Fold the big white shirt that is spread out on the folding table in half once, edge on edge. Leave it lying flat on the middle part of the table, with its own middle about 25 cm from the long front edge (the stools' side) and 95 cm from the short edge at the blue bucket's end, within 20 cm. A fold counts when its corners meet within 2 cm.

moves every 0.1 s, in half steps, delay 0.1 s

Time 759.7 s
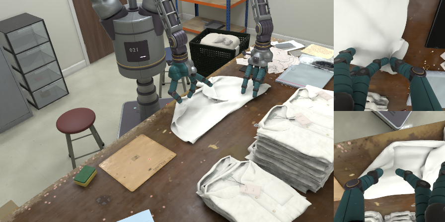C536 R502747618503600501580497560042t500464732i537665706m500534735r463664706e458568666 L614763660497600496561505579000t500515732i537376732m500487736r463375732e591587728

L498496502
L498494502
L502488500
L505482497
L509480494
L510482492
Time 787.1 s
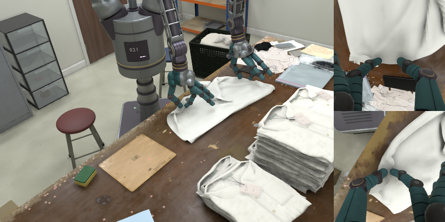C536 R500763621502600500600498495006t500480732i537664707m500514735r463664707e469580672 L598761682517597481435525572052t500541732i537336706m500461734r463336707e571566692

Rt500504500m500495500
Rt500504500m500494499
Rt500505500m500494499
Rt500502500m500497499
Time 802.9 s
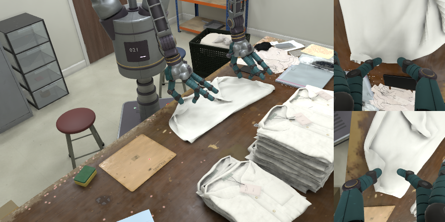C536 R506750614524597490589474463052t500459732i537664707m500539735r463664707e451566661 L598759682517597481435526572053t500543732i537336706m500461734r463336707e570564693

L531444483
L541452474
L541462474
L534468480
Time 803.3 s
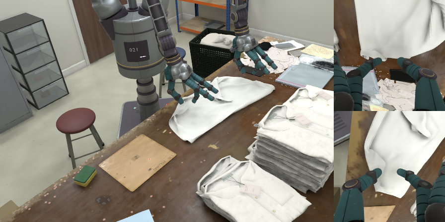C536 R506750614524597490589474463052t500459732i537664707m500539735r463664707e451566661 L604749678518597481435526572053t500542732i537336706m500461734r463336707e568555701

L519478492
hold
hold
hold
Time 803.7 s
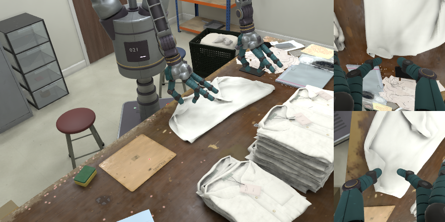C536 R506750614524597490589474463052t500459732i537664707m500539735r463664707e451566661 L609745675517597482435525572052t500542732i537336706m500461734r463336707e569552706

hold
hold
L497498503
hold
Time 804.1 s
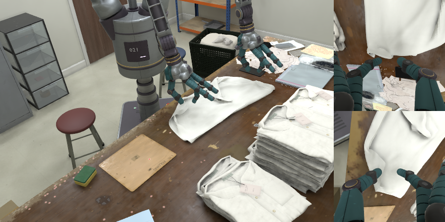C536 R506750614524597490589474463052t500459732i537664707m500539735r463664707e451566661 L609745675517597481435526572052t500542732i537336706m500461734r463336707e569552706

hold
hold
R489508496
R477520491
R473532488
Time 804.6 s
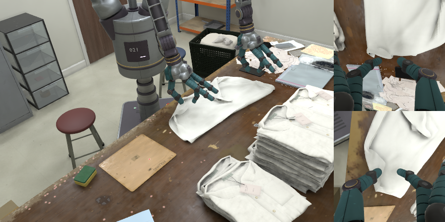C536 R506751614524597490589474463052t500459732i537664707m500539735r463664707e450566660 L608745676517597481435526572052t500542732i537336706m500461734r463336707e569552706

R479534488
R488532494
R494524499
R499512506
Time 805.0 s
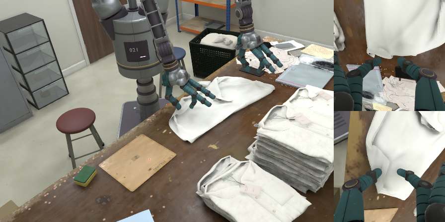C536 R502758611524597490589474463052t500459732i537664707m500539735r463664707e448572654 L608745675517597481435526572052t500542732i537336706m500461734r463336707e569552706

R503500505
R506496507
R508496508
R510498510t500500499
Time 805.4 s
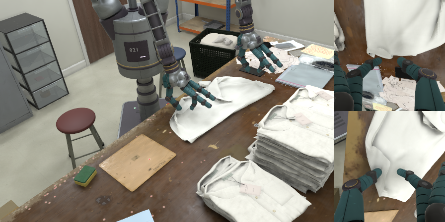C536 R503760612524597490589474463052t500459732i537664707m500539735r463664707e448574654 L608745676517597481435526572052t500542732i537336706m500461734r463336707e569552706

R512496510
R510496510
R508496508
R506498507
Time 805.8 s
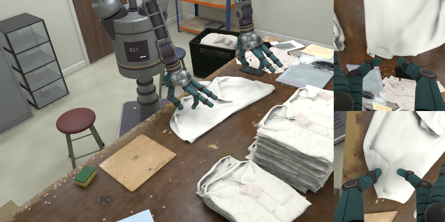C536 R505760614524597490589474463052t500459731i537664707m500539735r463664707e450574656 L608745675517597481435526572052t500542732i537336706m500461734r463336707e569552706

R505496505
R503496503
hold
R498494502
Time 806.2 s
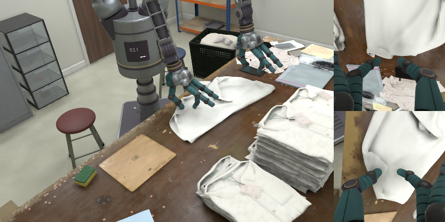C536 R507760615524597490589474463052t500459731i537664707m500539735r463664707e452574657 L608745676517597481435526572052t500542732i537336706m500461734r463336707e569552706

R498490502
R498484502
R498478502
R498470500
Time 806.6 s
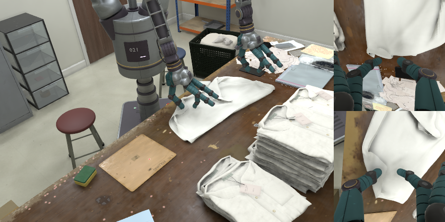C536 R507759615524597490589474463052t500459731i537664707m500539735r463664707e451573657 L608745676517597481435526572052t500542732i537336706m500461734r463336707e569552706

R498464500
R497460503
R497460503
R498472500
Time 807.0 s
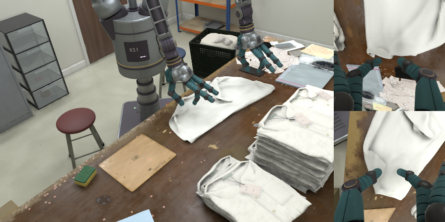C536 R507753615524596489589474463052t500459731i537664707m500539735r463664707e450568659 L608745675517597481435526572052t500542732i537336706m500461734r463336707e569552706

hold
L498498500
hold
R497492503t500497501m500503500 L496494501t500502499m500497500
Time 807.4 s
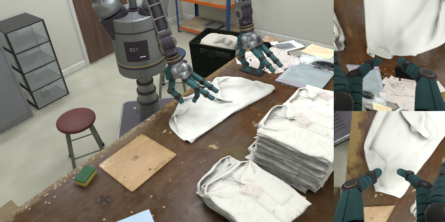C536 R507750615524597490589474463052t500459731i537664707m500539735r463664707e451566661 L608745675517597481435526572052t500542732i537336706m500461734r463336707e569552706

R495472503t500491501m500509500 L497478503t500508499m500492500
R488448503t500486500m500514500 L497458503t500513499m500486500
R480424500t500482500m500517500 L499438504t500517500m500483500
R469410499t500481500m500518500e486438538 L497428507t500518500m500482500
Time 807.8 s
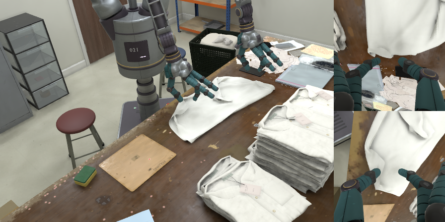C536 R506745615524596489589474463067t500452732i537664707m500547735r463664707e449561663 L608742675517597481435526572066t500548732i537336706m500454734r463336707e567549708

R452408496503500503500t500486500e485436542 L499420515t500515500m500486500
R437416494506498507500e485442540 L501418524502500502500m500492500
R428434490504498509500e487456532 L504426534503500505500
R430450489504498509500e489468523 L504440538506500507500t500502500e495476587
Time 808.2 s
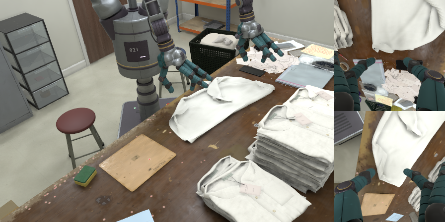C536 R497728614523597490590475464101t500434732i537664707m500564735r463664707e442547669 L609727678518597482435526572101t500566732i537336706m500436735r463336707e562538720

R426460490504498509500e492476518 L506444546506500507500e490478574
R417456488504496509500e488474519 L506440552506500509500e483474563
R405448487505496511500e482470520 L506442564506500509500e479476554
R401446488505496511500e480470519 L507440566506500509500e478476548
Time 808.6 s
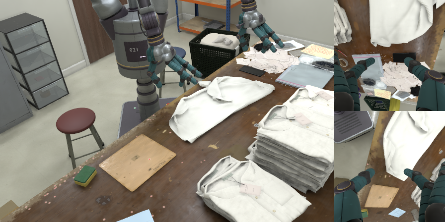C536 R482718611518598492592480466103t500433732i537664707m500564735r463664707e436539672 L610715687514598486434520573103t500567732i537336706m500436734r463336707e557531734

R403448487505496511500 L507442566506500509500
R411452487503496512500 L507448558508498508500
R422458489503498512500 L507456548506498507500
R439468491504498509500 L506466536505500505500
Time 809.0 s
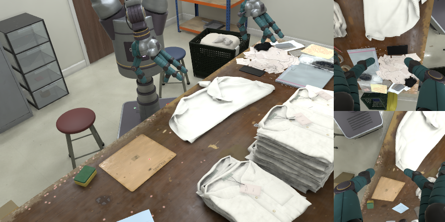C536 R463708608513599495594486469103t500433732i537664707m500564735r463664707e428531675 L611704700509599491433513574103t500567732i537336706m500436734r463336707e551524742

R456478494 L505476530503500505500
R477488497501500506500 L500486516503500503500
hold
hold
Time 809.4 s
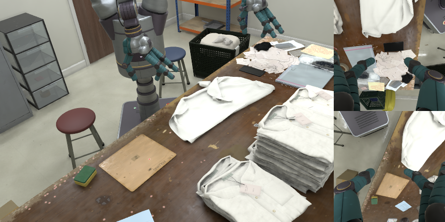C536 R453703607510599497595490470103t500433732i537664707m500564735r463664707e425528676 L612699705506600493433509574103t500567732i537336706m500436734r463336707e548522744

R498498502
hold
hold
hold
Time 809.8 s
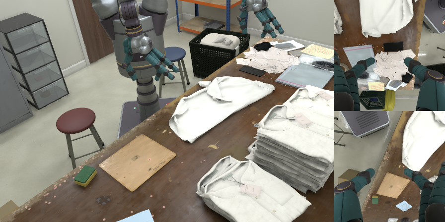C536 R453704607508600497595491470103t500433732i537664707m500564735r463664707e426529677 L612699705506600494433509574103t500567732i537336706m500436734r463336707e548522744

hold
hold
hold
hold
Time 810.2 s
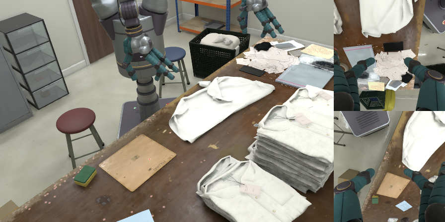C536 R453704607508600497595491470103t500433732i537664707m500564735r463664707e426529677 L612699705506600494433509574103t500567732i537336706m500436734r463336707e548522744

hold
hold
hold
hold
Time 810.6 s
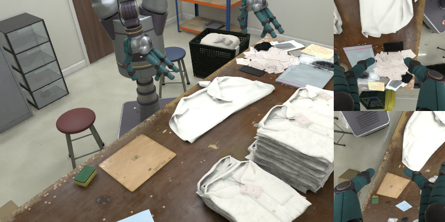C536 R453704607508600497595491470103t500433732i537664707m500564735r463664707e426529677 L612699705506600494433509574103t500567732i537336706m500436734r463336707e548522744

done
